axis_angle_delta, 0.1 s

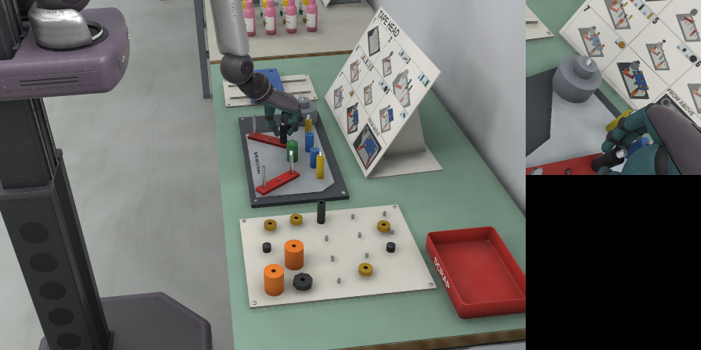R 492 137 56, 1 2 -100, 96 28 1, 14, tips 15 33 124, 24 62 125, 7 62 125, -10 43 56, -22 41 51. Base. Camera 330 -1174 845, 7 82 -57, 99 -11 -3

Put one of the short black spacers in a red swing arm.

position: 0.0 -0.2 2.0; gripper: 4.1; thumb: 0.0 -1.5 0.0; index: 0.0 1.7 -0.1; middle: 0.0 1.6 0.0; ring: 0.0 -0.3 0.3; little: 0.1 -0.3 0.3
base: 0.0 0.0 0.0
